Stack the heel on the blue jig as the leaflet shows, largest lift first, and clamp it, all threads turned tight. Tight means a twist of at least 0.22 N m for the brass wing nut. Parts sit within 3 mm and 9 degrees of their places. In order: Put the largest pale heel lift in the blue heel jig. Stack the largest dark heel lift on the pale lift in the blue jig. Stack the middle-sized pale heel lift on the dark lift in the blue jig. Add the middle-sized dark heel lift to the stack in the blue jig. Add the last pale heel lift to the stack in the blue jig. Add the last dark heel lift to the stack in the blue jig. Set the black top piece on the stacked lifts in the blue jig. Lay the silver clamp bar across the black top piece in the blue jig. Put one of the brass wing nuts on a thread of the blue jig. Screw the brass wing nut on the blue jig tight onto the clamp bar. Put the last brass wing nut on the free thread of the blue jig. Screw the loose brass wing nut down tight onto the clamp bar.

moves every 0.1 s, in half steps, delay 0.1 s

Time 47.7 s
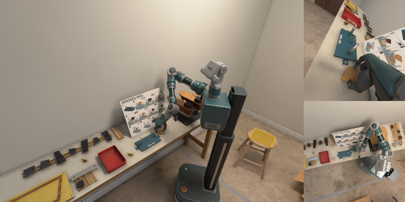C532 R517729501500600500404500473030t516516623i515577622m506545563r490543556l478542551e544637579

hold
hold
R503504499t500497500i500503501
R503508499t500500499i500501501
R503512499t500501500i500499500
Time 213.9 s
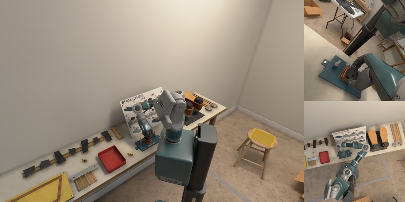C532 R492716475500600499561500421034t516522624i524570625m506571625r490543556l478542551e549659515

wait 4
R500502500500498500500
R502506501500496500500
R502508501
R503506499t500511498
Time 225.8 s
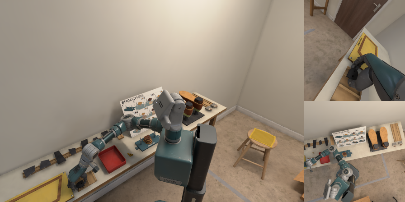C532 R396728386496600503423499436034t515521624i524570625m506571625r490543556l478542551e460682471

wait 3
Rt501509499i499496500m500495499
Rt500503500i500499500m500498500
Rt500499500i500501500m500501500
Rt500499500m500501500
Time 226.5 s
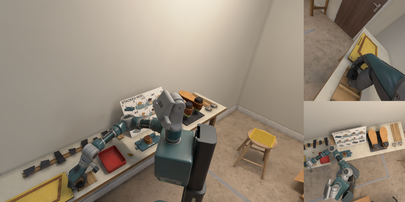C532 R396728386496600503423499436035t516521624i524570626m506571626r490543556l478542551e460683471

Rt500498500i500502500m500502500
Rt500498500i500503500m500503500
Rt500495500i500506500m500506500r500499501l500499501
Ri500506500m500506500r500500503
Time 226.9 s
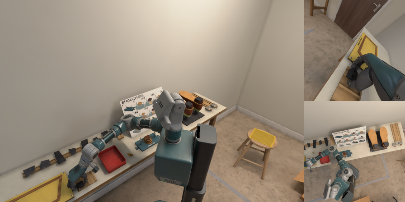C532 R396728386496600503423499436040t515518625i524573625m506574626r490543556l478542551e460683471

Ri500505500r500499505l500499504
Rr500499503l501499503
Rr500498506l501499506
hold
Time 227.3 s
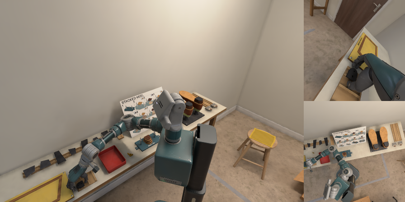C532 R396728386496600503423499436050t515514625i524579625m506579626r490542560l478540554e460683471

R501496498r500499504
R501482498r500500502l500500502
R501466498
R501458498495502496500r500500501
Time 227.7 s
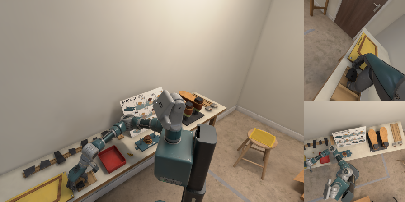C532 R396726386496600503423499436050t515514625i524579625m506580626r490541565l479539558e460682471

R500462500493504492500
R500476500
hold
hold
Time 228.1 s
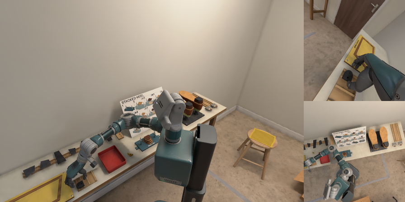C532 R396719387500600500422500438050t515514625i524579625m506580626r490541566l478539559e459679471

hold
hold
R501500498
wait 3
R500520496
R498538495
R500544496
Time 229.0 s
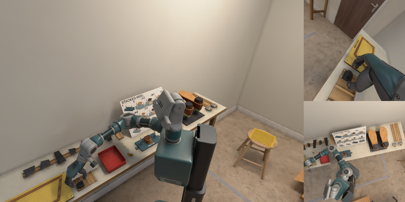C532 R396720386500600500422500438050t515514625i524579625m506580626r490541566l478539559e459680471

R502532496
R504522497
R501514498
R501506498
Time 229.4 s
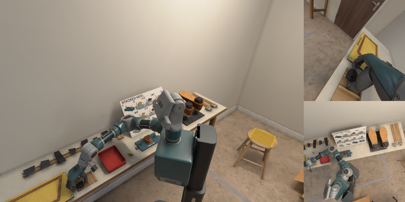C532 R396728386500600500422500438050t515514625i524579625m506580626r490541566l478539559e460684470

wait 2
R501500498
hold
Rt500505500i500495500m500495500
hold
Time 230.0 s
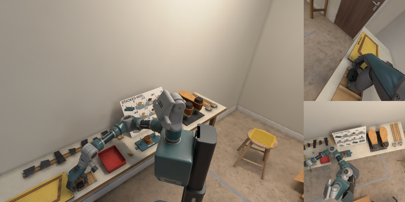C532 R396728386500600500422500438050t515514625i524579625m506579626r490541566l478539559e460684470

Ri500495500m500494500
Rt500505500i500495500m500494500
Ri500495500m500494500
Rt500505500i500495500m500494500
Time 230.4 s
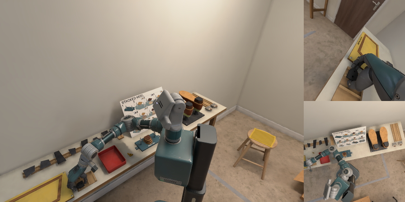C532 R396728386500600500422500438039t515517625i524572625m506571626r490541566l478539559e460684470

Rt500502500i500495500m500499500
Rt500501499i500495500
Rt500503499i500499500m500498499
Rt500508499i499498499m500496499r500500499
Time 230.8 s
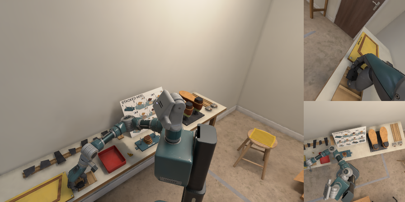C532 R395728386500600500422500438037t515517625i524568626m506570626r490541566l478539559e460684470

Rt500512499i499497499m500494499r500500497l501500497
hold
R501492498m500495498r500500497
R501478498i499496499r500500497l501500498e495482502
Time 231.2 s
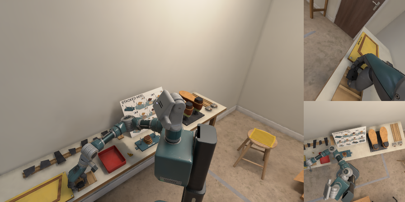C532 R396728386500600500422500438035t515519625i524568625m506569626r490540563l479539557e460684470

R503450504504496502500l501501498
R508418515511488505500m500494498r500500497l500500498
R518404535522478510500t501511498r500500497l500500498
R527410559533466518500t501512498i500495499l500500498
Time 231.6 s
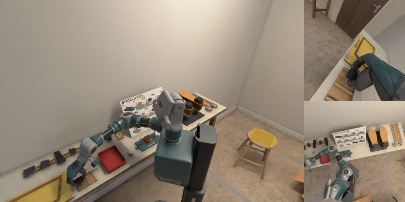C532 R396717389497600505425501434034t515519625i523568625m506569625r490540560l479540554e459678472

R534432576540458523500t501513498m500493498r500501497l500501498
R539452585543452530500l500501498
R543464587542450533500i499494499e552458576
R545468590540450537500r499501499l500501499
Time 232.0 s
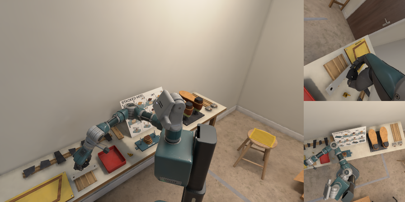C532 R402704405475593528447511416034t516519625i524568625m507569626r490541557l479541552e464666482

R548470594538452536500
R554474597536452535500
R560474597534454532500r500502499
R568476599533456529500
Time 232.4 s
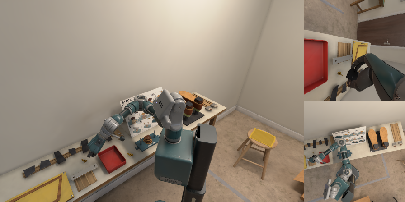C532 R411697425442573536473524407034t515519625i524568626m507569626r490542556l478541551e480661499

R578480597530460521500
R589486596525464508500
R601494590519470493500
R607502582512478479500
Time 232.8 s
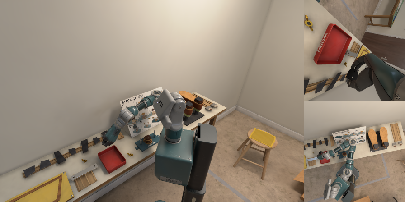C532 R427693445425559530494540408034t516519625i524568626m507569626r490543556l478541551e508658514

R612508571507482466500
R613510565501482456500
R614510559496480449500
R614510554491478445500
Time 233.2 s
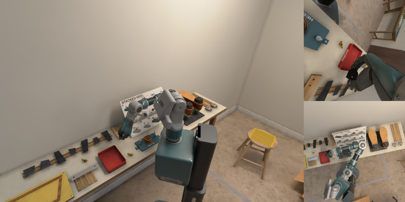C532 R450696459436574523516542411034t516519625i524568626m507569626r490543556l478541551e535657517

R611510551488476441500
R608510547487474438500
R604516543487474438500
R598526540490474442500
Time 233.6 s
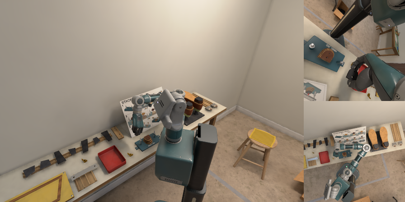C532 R474699468466594507545523414034t516519625i524568626m507569626r490543556l478541551e548657515

R584544533494478448500
R564564524496484458500
R541570515498490472500
R521558508500496487500
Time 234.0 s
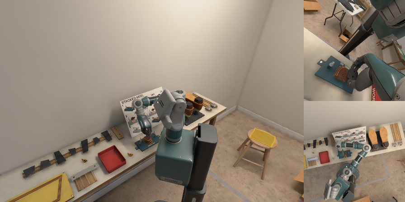C532 R490709474497600500560502420034t516519625i524568626m507569626r490543556l478541551e550657515

R508534502
R502514496
hold
hold
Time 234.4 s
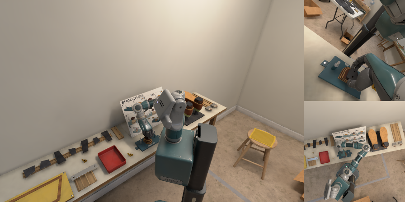C532 R492716475500600500561500421034t515519625i524568626m507569626r490543556l478541551e549658515

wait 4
R503506499500498500500
R503512499500496500500
R504514497500496500500
R502510496
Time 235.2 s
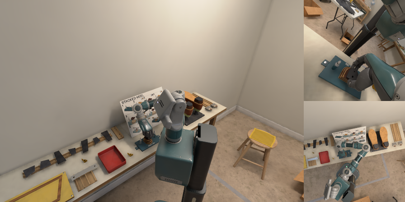C532 R492717475500600500562500421034t515519625i524568626m507569626r490543556l478541551e549658515

hold
R501506498
hold
hold
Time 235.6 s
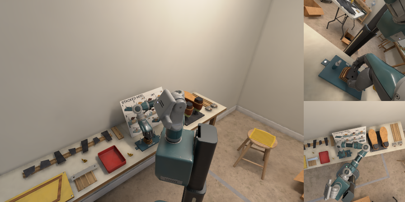C532 R492718475500600499563499422034t516519625i524567626m506568625r490543556l478541551e549658515

R501500498
R501496498m499495499
R501492498
R501490498
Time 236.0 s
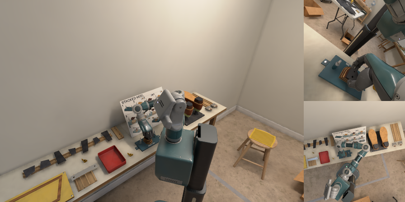C532 R492718475500600499563499422034t516519625i524567626m506568625r490543556l478541551e549658515

hold
hold
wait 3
Rt499514497
hold
